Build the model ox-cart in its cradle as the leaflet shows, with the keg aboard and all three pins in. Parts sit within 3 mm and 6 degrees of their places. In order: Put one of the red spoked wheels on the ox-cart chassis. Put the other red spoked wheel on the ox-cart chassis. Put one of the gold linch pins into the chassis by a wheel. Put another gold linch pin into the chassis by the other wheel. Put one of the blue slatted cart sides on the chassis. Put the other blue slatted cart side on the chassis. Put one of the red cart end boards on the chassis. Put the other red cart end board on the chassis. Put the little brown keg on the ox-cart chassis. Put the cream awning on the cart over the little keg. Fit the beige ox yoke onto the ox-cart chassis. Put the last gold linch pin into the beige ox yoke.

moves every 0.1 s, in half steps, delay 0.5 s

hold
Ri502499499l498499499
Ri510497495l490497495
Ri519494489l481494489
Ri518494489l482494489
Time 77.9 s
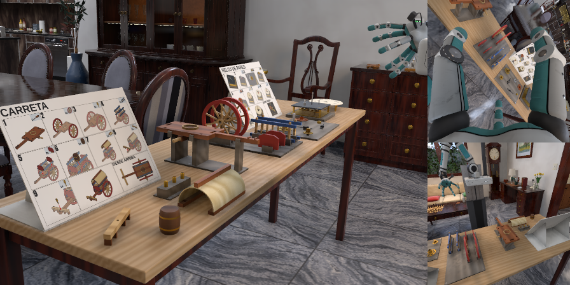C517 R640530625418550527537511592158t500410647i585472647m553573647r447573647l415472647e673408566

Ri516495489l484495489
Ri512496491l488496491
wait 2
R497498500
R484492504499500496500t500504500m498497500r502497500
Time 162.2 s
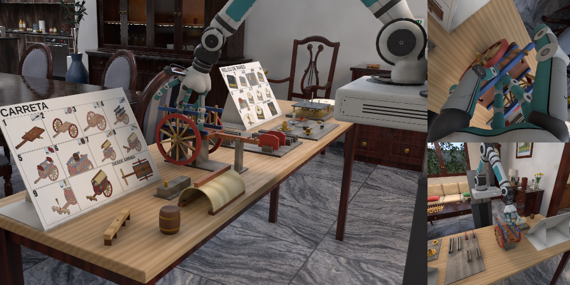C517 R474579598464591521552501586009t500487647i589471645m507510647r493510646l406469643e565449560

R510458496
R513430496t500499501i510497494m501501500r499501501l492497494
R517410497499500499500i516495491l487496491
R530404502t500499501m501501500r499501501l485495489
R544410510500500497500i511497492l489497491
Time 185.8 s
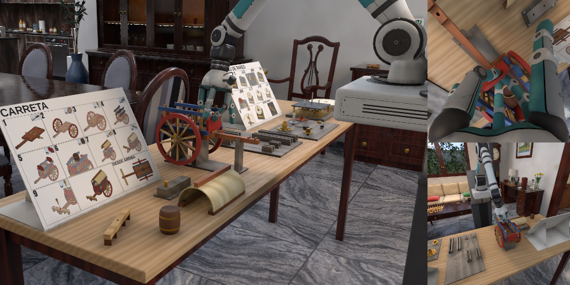C517 R498583594487597479414499552004t500491646i595469643m506509646r494509647l411471645e568450570

Rt500499500m500501500r500501500
R501496501r500501499
Rt500500499m500500499r500500499
Rt500500499i502499499m501501499r499501499l498500499
Rt500497499i504498497m502502500r498502500l496499498
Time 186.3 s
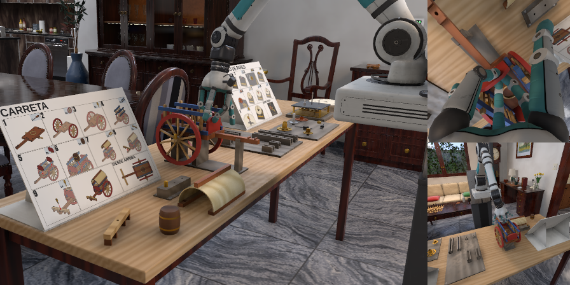C517 R498584594487597479414499551005t500490646i595469643m507509646r494509647l411471646e568451570

R504496501t500497499
R504484501i504499497m501501500l496498498
R506470503t500499501i509497493r499501500l488496493
R504464504t500499501i512497491l487496492
R504468504i511497491l485496489
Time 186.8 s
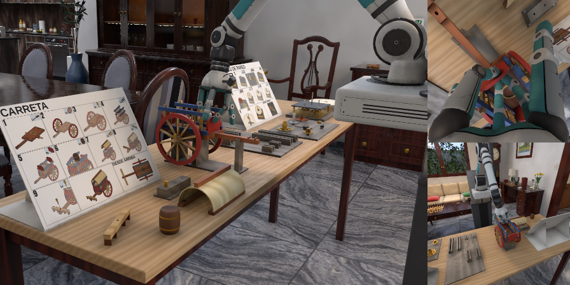C517 R498584594487597479414499551009t500488646i594469644m507511646r493511647l411471645e568451570

R503480503i508498493
Ri505498496m501501501l493498494
Rl496498496
hold
R503494500t500498500m501501500r499501500
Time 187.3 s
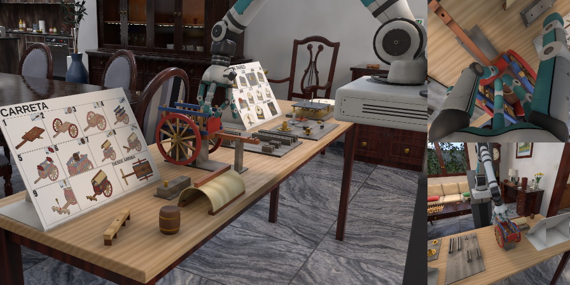C517 R498579595486597479414499552015t500485646i604466637m509512646r491513647l399467639e571448569

R504478499t500495500m503504500r497504500l499500499
R503458494499498501500t500491500m505507500r495507500
R499436479501496504500t500490500m506509500r494509500
R493428459504492507500t500489500m507510500r493509500
R489448429508486511500t500489500m507510500r493510500
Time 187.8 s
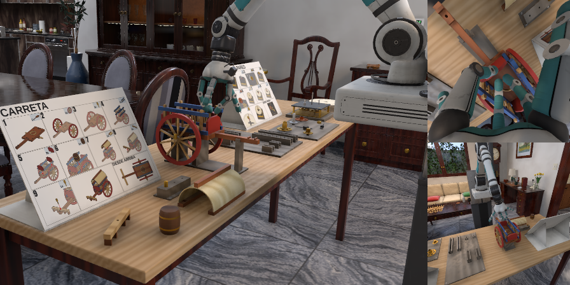C517 R498576595487597479414499552016t500484646i613463629m510513647r491513647l388463630e572448569

R485478408511482514500t500489500i500500499m507509500r493509500
R481506401513482516500t500493500
R481526401513482516500i501500499
R484534401513482513500
R485536402511482511500
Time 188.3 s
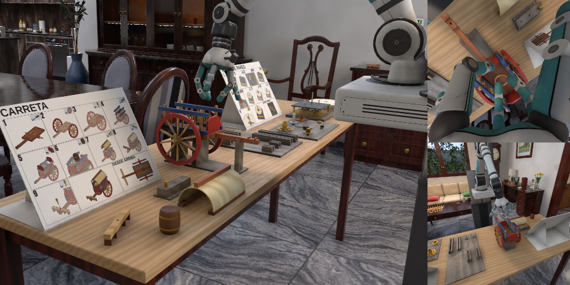C517 R497564590484597480413496549038t500473646i612463630m516522647r485522646l387463629e578442563

R484536404511480511500
R484536404510480510500
R482536402510482507500
R482536402510482507500
R482536402508480506500
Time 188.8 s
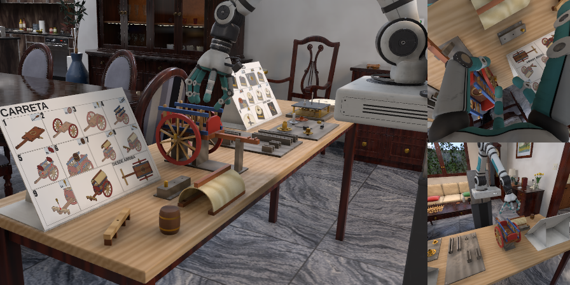C517 R491567561474596489407478529060t500462646i613463629m522530647r478530646l387463629e580438549

R484536404507480501500
R484536404506480500500
R482534402506480500500
R481534404506480497500
R481536404504480496500
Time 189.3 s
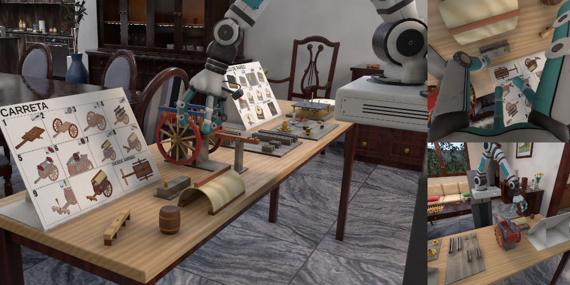C517 R486577536468595494406469511060t500462646i613463629m522531647r478530646l387463629e573441540

R482536405503478494500
R484536407503480494500
R485536414501482496500
R487536424500482497500
R491534448500488497500
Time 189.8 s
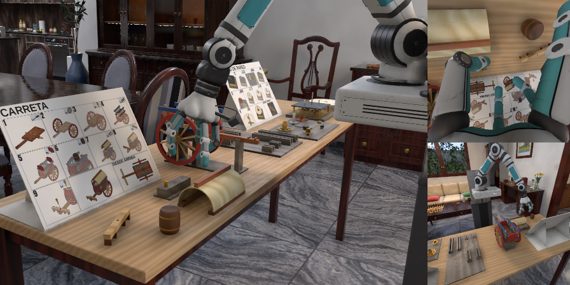C517 R480588509470595495405470491060t500462646i613463629m522531647r478530646l387463629e563450527

R496528470500494500500
R500514486500496500500
hold
R501498501
hold
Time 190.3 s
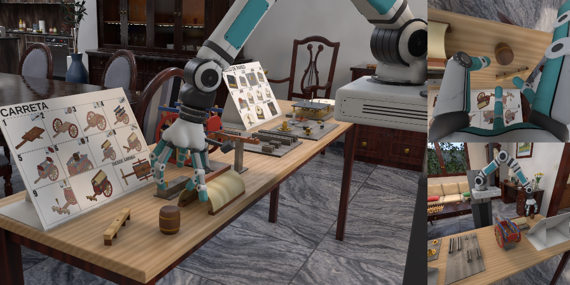C517 R475599484476597493407475472060t500462646i613463629m522531647r478530646l387463629e554462515

hold
hold
hold
R501496501
hold
hold
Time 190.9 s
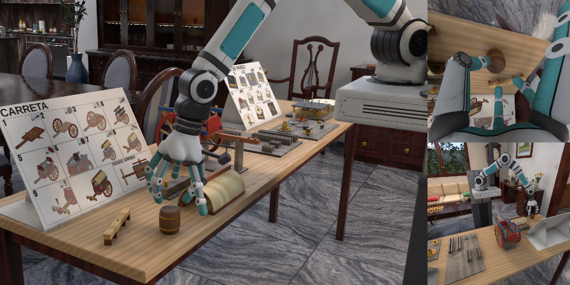C517 R474603480478597492408476469060t500462646i613463629m522531647r478530646l387463629e551467512

hold
R503512503
R503528503
R501532501
R503528500
R504526501
R504524501
R501512501
hold
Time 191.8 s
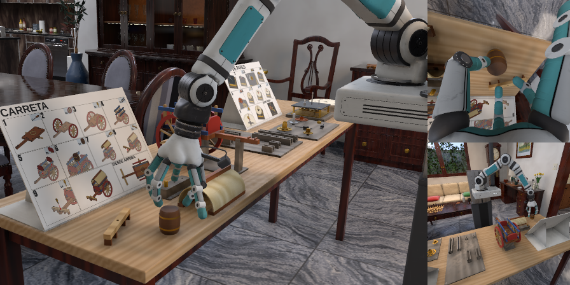C517 R474606480478597492408476469060t500462646i613463629m522531647r478530646l387463629e550468512

hold
hold
R503498500t500503500m498497500r502498500
Rt500507500m496495500r504495500
Rt500509500m494492500r506492500
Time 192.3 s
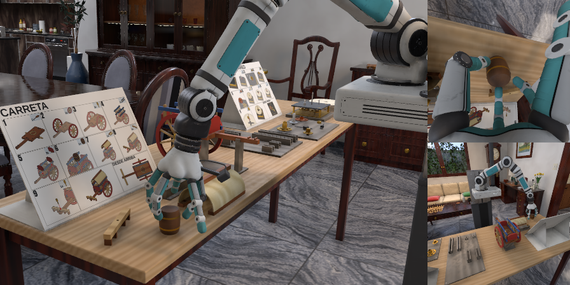C517 R474613480478597492408476469060t500462646i613463629m522531647r478530646l387463629e547473510

Rt500505500m497496500r503496500
Rt500504500m497496500r503496500
Rt500507497i498501502m496495497r504495497l502501502
Rt500514493i494502505m492490494r508489494l504501504
Rt500517492m491488493r509488493l506502505
R503486500t500514493i494502505m492489494r508490494l506502505
R503468500t500515493i494502505r508490494l506502505
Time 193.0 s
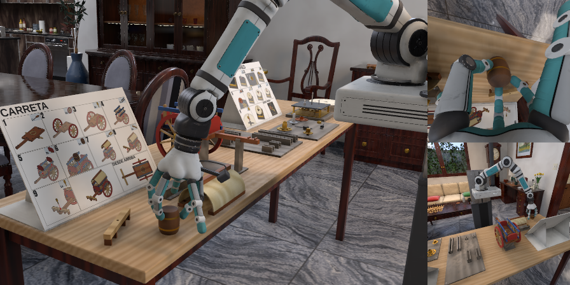C517 R474613480478597492408476469046t500469647i613463629m518525647r482525647l387463629e547473510

R503454520499504501500i494502505m491489494r508491495l506502505
R504450552500510500500i494502504m491488493l506502504
R506450578500514500500i494502504m490488493r509491495l506502504
R508452591499518499500i493502504l506502504
R508452593500518497500i493502504l507502504
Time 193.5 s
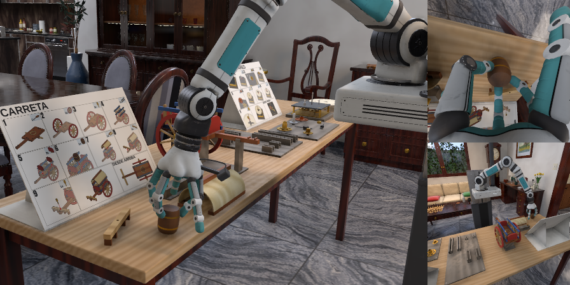C517 R474610480478597492408476469040t500473645i606466635m518523646r483522645l394466635e549471511

R506454595501518499500i493502504r509492495l506502504
R506456595501518499500i493502503l505502503
R509456595501520499500
R509454595501520499500
R506454595501518499500
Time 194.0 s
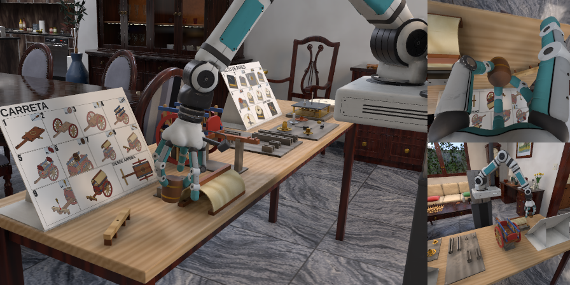C517 R475599498477597494405476481040t500473645i597469641m518523646r483522645l402468641e553461520

R506456595501518499500
R508456596501518499500
R508454596500518500500
R508454596500520500500r510493495
R506456595503520500500
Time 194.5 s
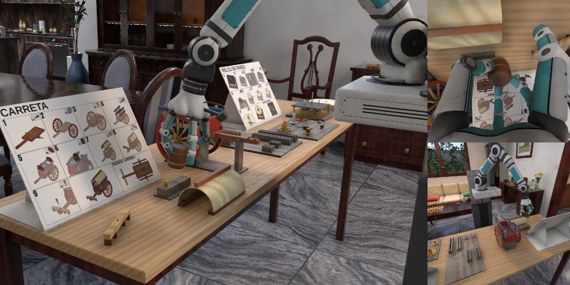C517 R476585527478597499403478499040t500473645i589471645m518523646r483522645l408470644e561450535

R508456593503518500500
R508454593500518500500
R508456596500518500500
R508456596501518501500
R506456595501520501500
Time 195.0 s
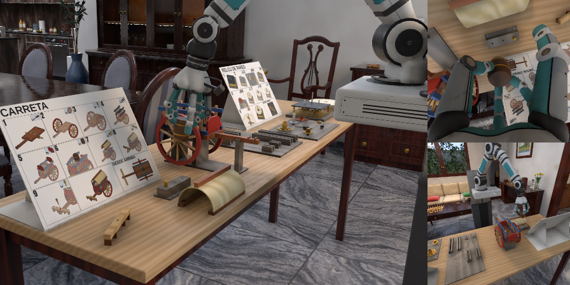C517 R478575551478598502404478515040t500473645i589471645m518523646r484522645l408470644e567445543

R506458595501520501500
R508460596501518501500
R509476595501518501500
R508500591501518501500
R506530575501514501500
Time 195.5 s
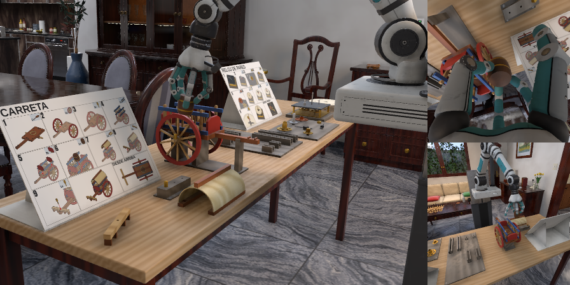C517 R479563578478597506408477532040t500473645i589471645m518523646r484523645l408470644e573442552

R504556547501510501500
R504564521
R504552507m488488493r510493496
R504532501
R504512499500500500500
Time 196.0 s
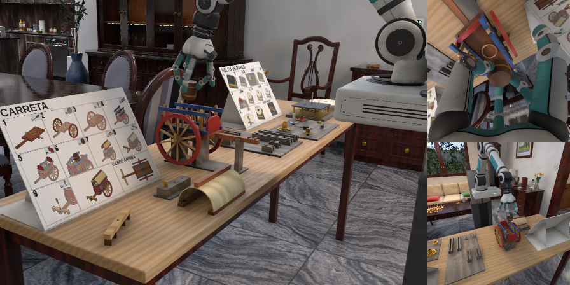C517 R480558603479597510415476547040t500473645i589471645m518523646r484523645l408470644e574443560

hold
hold
Rt500512494m489489493r510494495
hold
R501498501t500512495r510494496
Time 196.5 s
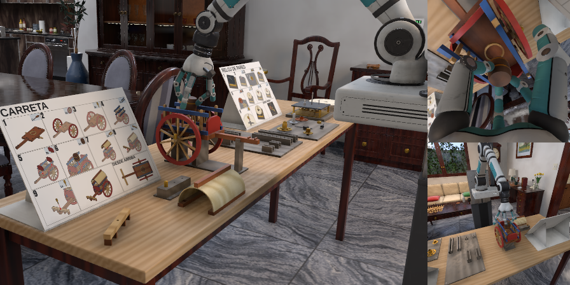C517 R481572608479597511417476550040t500473645i589471645m518524646r484523646l408470644e567449565

R501498501500500497500
R501496501497500494500
R501496501496500493500
R503496503496500493500
R503496503496500493500t500510495r509495496
R503494503496500493500
R504496501496500493500m489490494
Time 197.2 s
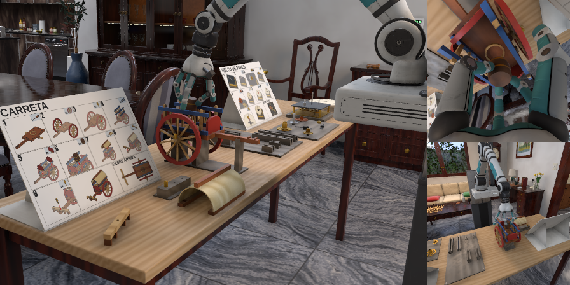C517 R481572608481598511416478550041t500473645i589471645m518524646r484523646l408470644e567450565

R501496501496500493500
hold
hold
hold
hold
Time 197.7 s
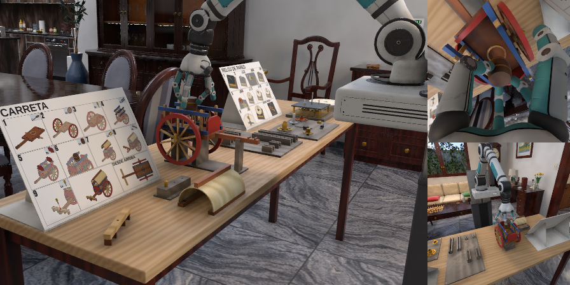C517 R481571608488599507415486551041t500473645i589471645m518524646r484523646l408470644e565452566

R504498501
hold
R506500500
hold
R504498501
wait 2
R501510501t501509496m488490493
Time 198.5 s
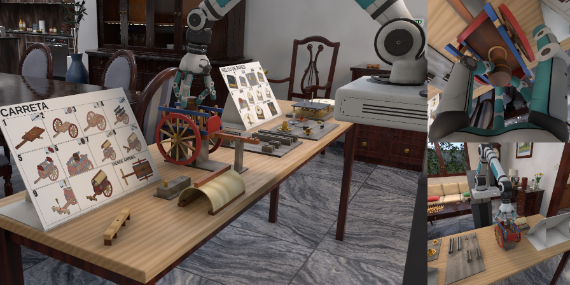C517 R481571608490599506415489551041t500473645i589471645m518524646r484523646l408470644e564453567

R501524501501500499500
R503534500
R503536500500500500500
R503530500
R503520500
R503516500
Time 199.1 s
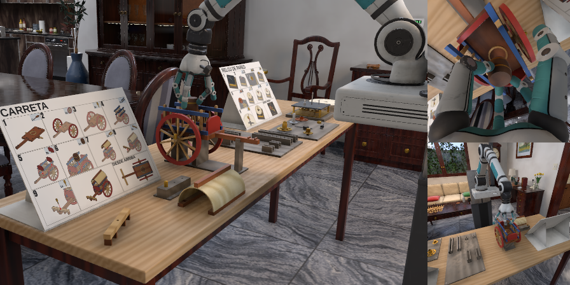C517 R481573608491599506415489551041t500473645i589471645m518524646r484523646l408470644e562454568

R503514500
R503508500
hold
hold
R503498503t500505498m494494497r505497498
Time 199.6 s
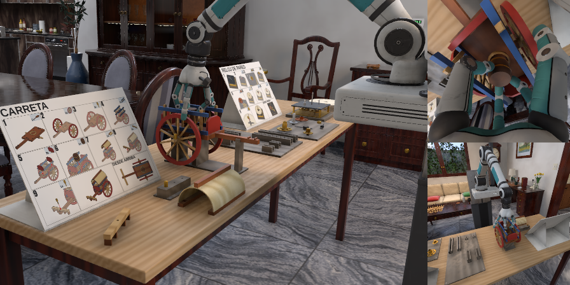C517 R481581608491599506415489551041t500473645i589471645m518524646r484523646l408470644e560457569

Rt500499500m500499500r500499500
Rm500501500r500501500
R503498500m500501500r500501500
Rt500499500r500501500
Rt500498500i502499499m500501500r499502500l499500499
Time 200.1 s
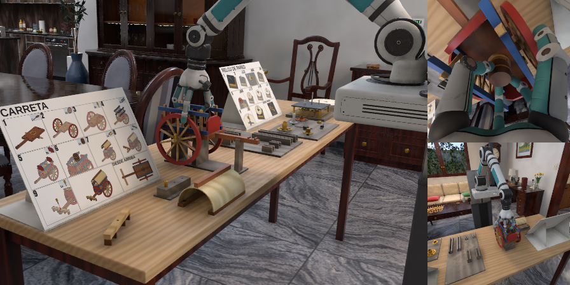C517 R481583608491599506415489551041t500473645i589471645m518524646r484523646l408470644e559458569

Rt500498500i503499499r499502500l497499499
R503494500
R504478501
R503458500i503499498l498499498
R503438500t500499501i511496493r499501500l495498496
R504426493499500501500t500498501i513496492l488496491
R512432463499500507500i512496492
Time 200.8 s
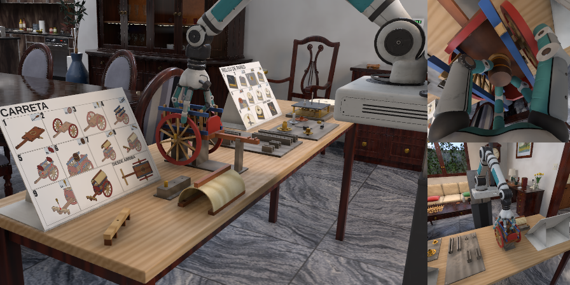C517 R481583608491599506415489551047t500470646i591470644m519526647r482526646l406470643e559458569

R519450431500500511500t500498500i509497494r499500500l489496491
R526478410501500516500i507498494l492497493
R528506400501500518500i506498495
R526524398500498517500l497499497
R526528401498498513500i504499496
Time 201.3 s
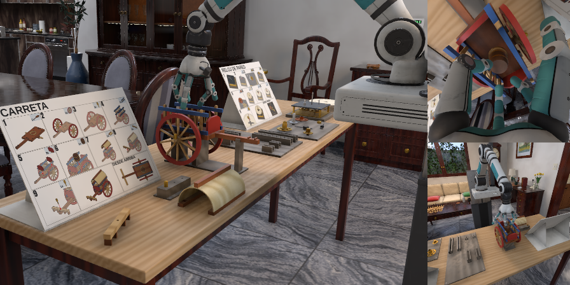C517 R481570608490599506415489551049t500468646i600467638m519526646r481527646l400468640e564452567

R526530401i502500498l499500499
R525528400497500500500i501500499
R525528400496500496500i502499498
R524528401494498491500
R524530401492498486500
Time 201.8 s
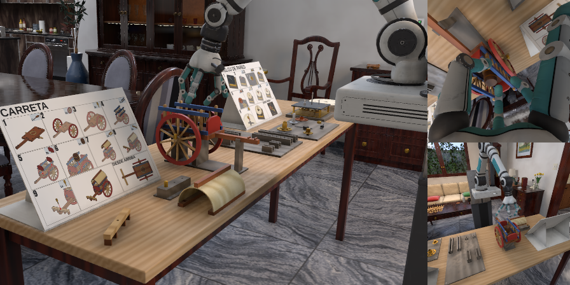C517 R487568580475597507417475550050t500466646i612464630m519526646r480527646l388464630e577440552

R523532404492500480500i501500499
R522538408490500479500
R519546417490498482500
R516560437493498484500
R512566458494500489500i502499498
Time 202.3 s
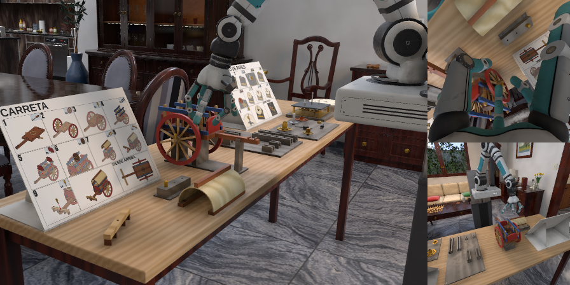C517 R493576555477597505416478550050t500466646i612464630m519526646r480527646l388464629e576440545

R509560477494500494500
R504544493
R503522500
hold
R503498500
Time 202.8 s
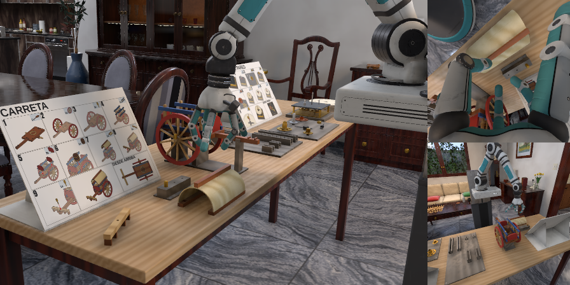C517 R498588531494600498414496551050t500466646i611464631m519526646r480527646l388464629e566446537

hold
hold
hold
hold
R501496501
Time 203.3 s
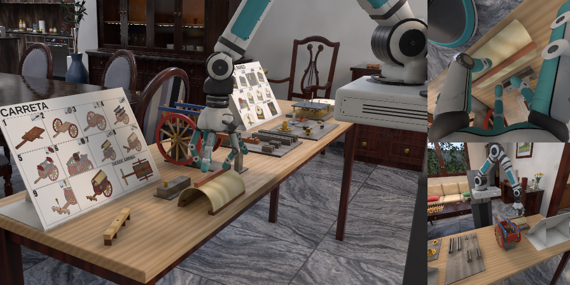C517 R499599528497600496414500551050t500466646i613463629m519526646r480527646l388464629e559452536

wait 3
Rt500503500m498497500r502498500
Rt500506500m496495500r504495500
Rt500509500m494492500r506492500
Rt500510500m497496500r506492500
Rt500504500m497496500r503496500
Rm499499500r500499500
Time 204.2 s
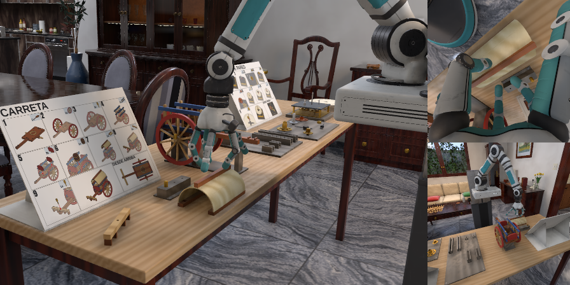C517 R499599528497600496414500551050t500466646i613463629m519526646r480527646l388464629e559452536

Rt500504498i499501501m497495498r502497498l501500501
Rt500501500i499500500m499499500r501499500l499500500
Rt500502499m499498499r501498499l500500501
Rt500505498i497501503m497496498r504495498l504501504
Rt500499501i501500499m500500501r500500501l501500500
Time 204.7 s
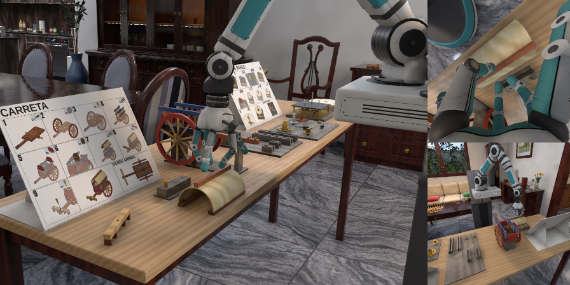C517 R499599528497600496414500551031t500477646i613463629m514519647r486519647l388464629e559452536

Rt500500501i501500500m500499500r501500500
Rt500504498i497501503m498497498r502497498l501500500
Rt500499501i501500499m501501501r499501501l498499498
Rl498499498
Rl497499498
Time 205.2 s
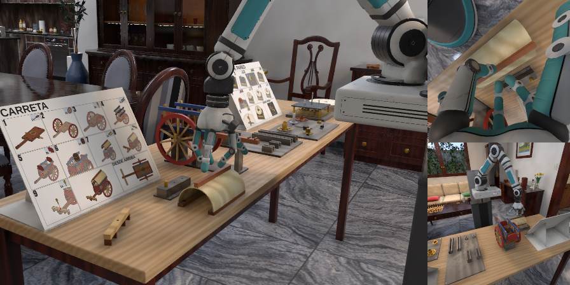C517 R499599528497600496414500551021t500481645i611464631m511515645r489515645l390464632e559452536

Rl496499496
R503504500i502499498
R503514500l496499496
R501522499
R501524499i504499496
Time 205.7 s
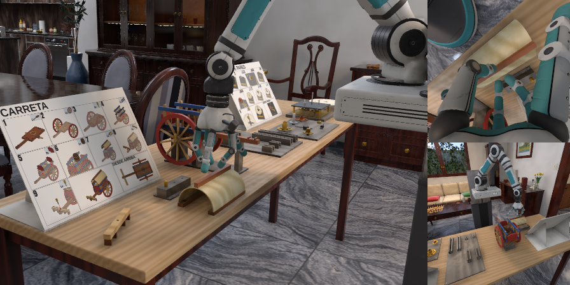C517 R499599528497600496414500551025t500479646i610465632m512516646r488516646l392465634e559452536

R503520500500500500500
R503518500
R503514500i502499498
hold
hold
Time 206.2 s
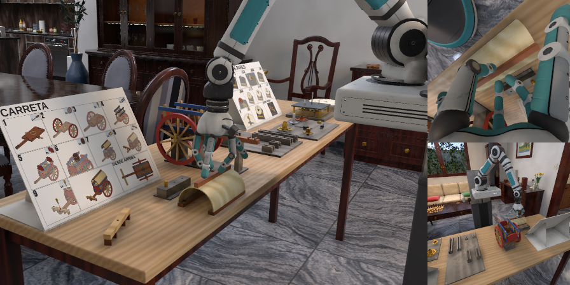C517 R499603528497600496414500551026t500479647i609465633m513517647r488517647l388463629e556455535

Ri504499496
hold
Rt500504500m497497500r502497500
Rt500505500m497496500r503496500
Rt500506500m496495500r503496500
Rt500506500m496495500r503495500
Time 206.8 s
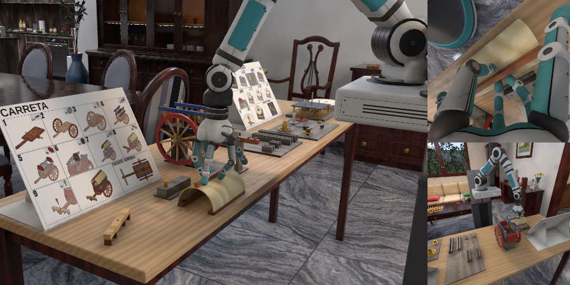C517 R499606528497600496414500551026t500479647i609465633m513517647r488517647l387463629e554457535

Rt500506500m496495500r503495500
Rt500506499m496495499r503495499
Rt500500499m499499499r504494499
Rt500507496m497494496r503495497l500500501
Rt500516491i501499499m492488492r507489493l503501503
Rt500525484i498500502m488483487r511485487l506502505
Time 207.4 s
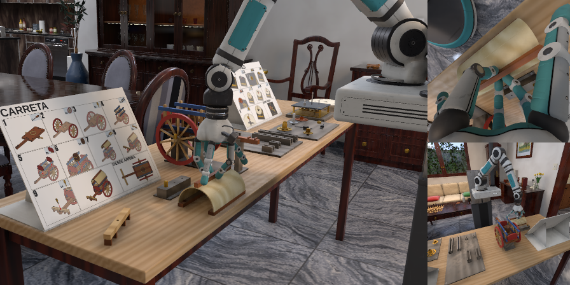C517 R499606528497600496414500551013t500486647i609465633m508512648r491512647l387463629e554457535

R503490500t500526483i495501504m488482486r512483486l508503507
R501470501500504500500i494502505l506502505
R501444501500510500500t500524483i494502504m489481486l504501503
R504420501500514500500i495502503
R503404500500520500500i496501503l502501501
